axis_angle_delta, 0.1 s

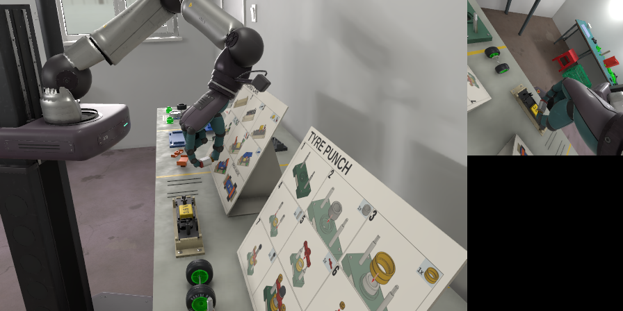R 443 -159 187, 0 17 -99, -78 -62 -11, 16, tips 15 26 124, 15 68 125, 6 45 62, -10 43 56, -22 42 51. Base. Camera 631 -906 482, -16 92 -35, 99 16 -3

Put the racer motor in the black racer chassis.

position: -3.5 -1.1 -1.0; rotation: 0.03 -0.03 -1.00 14.5; gripper: 0.1; thumb: 0.1 0.9 -0.2; index: 0.1 -1.0 -0.2; middle: 0.0 -0.1 0.1; ring: 0.0 0.0 0.0; little: 0.0 0.0 0.0
base: 0.0 0.0 0.0
